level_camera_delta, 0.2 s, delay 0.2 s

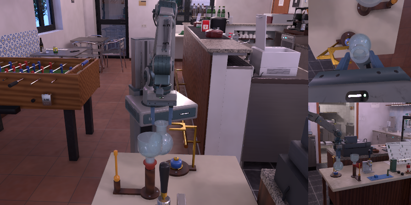R 33 428 967, 0 100 -1, -100 0 4, 55. Base. Camera 1449, 0 34 94, 100 -1 0

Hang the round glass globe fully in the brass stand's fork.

R505503506500500500490 B500500500
